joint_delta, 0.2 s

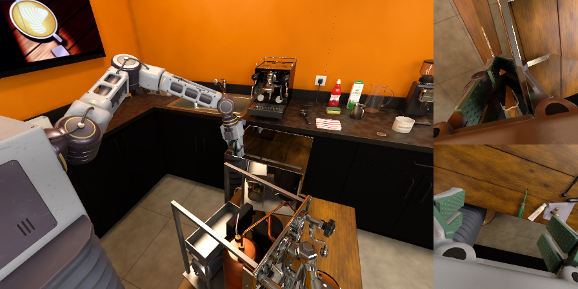R joints 132 57 -112 104 -65 98 -135, 518 -273 1350, 0 0 -100, 0 -100 0, 112. L joints 51 120 -74 102 112 -56 66, 334 723 1106, 23 -2 -97, 97 -5 23, 13. Torso joints 498. Camera 607 -22 1638, -39 76 -52, 90 42 -5

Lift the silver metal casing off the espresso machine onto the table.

R500503500501499500499500 L517512472515508547486487
